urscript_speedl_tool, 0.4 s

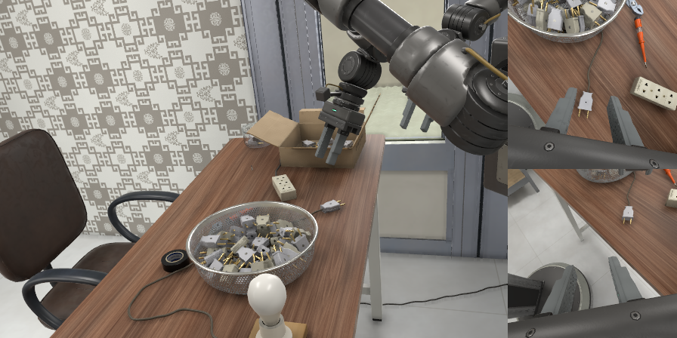R 329 412 1070, -51 71 -48, -68 0 73, 43. L 107 440 1018, -46 87 -19, -38 0 93, 41. Camera 1335, -6 40 91, 99 14 0

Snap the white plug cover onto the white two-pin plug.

halt
